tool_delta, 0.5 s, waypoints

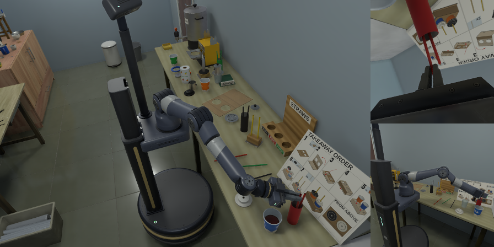R 359 952 632, 94 33 -9, 11 -6 99, 7. Base. Camera 1938, -7 63 77, 99 11 0

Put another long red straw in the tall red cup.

R524499508500500500501 B500500500
